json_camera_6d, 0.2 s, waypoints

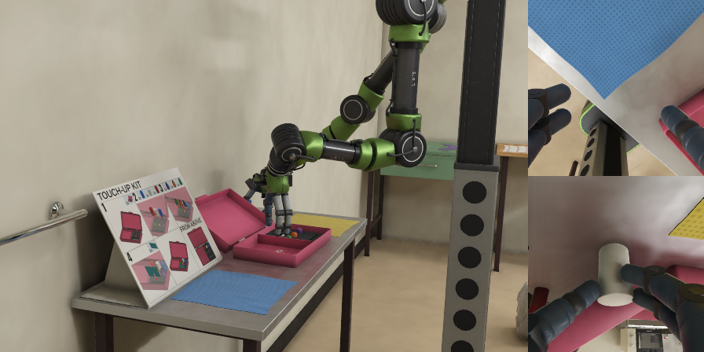R -21 125 2261, -14 83 -53, 99 13 -6, 20, tips 0 -21 144, 12 12 146, -12 20 147. L 29 128 1668, -2 98 17, -34 -17 92, 76, tips 0 47 146, 12 -46 147, -12 -46 147. Base. Camera 1418, 2 -99 -17
{"right": {"position": [-0.021, 0.125, 2.261], "rotation": [-0.014, 0.536, 0.844, 0.990, 0.128, -0.065], "gripper": 0.020, "thumb": [0.000, -0.021, 0.144], "index": [0.012, 0.012, 0.146], "middle": [-0.012, 0.020, 0.147]}, "left": {"position": [0.029, 0.128, 1.668], "rotation": [-0.940, 0.037, -0.340, -0.341, -0.170, 0.925], "gripper": 0.076, "thumb": [0.000, 0.047, 0.146], "index": [0.012, -0.046, 0.147], "middle": [-0.012, -0.046, 0.147]}, "base": [0.000, 0.000, 0.000]}

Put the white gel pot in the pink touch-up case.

{"right": {"position": [-0.007, 0.090, 2.266], "rotation": [-0.026, 0.536, 0.844, 0.991, 0.123, -0.047], "gripper": 0.005, "thumb": [0.000, -0.013, 0.142], "index": [0.012, 0.004, 0.144], "middle": [-0.012, 0.010, 0.144]}, "left": {"position": [0.030, 0.128, 1.668], "rotation": [-0.940, 0.035, -0.340, -0.341, -0.170, 0.925], "gripper": 0.076, "thumb": [0.000, 0.048, 0.146], "index": [0.012, -0.046, 0.147], "middle": [-0.012, -0.046, 0.147]}, "base": [0.000, 0.000, 0.000]}
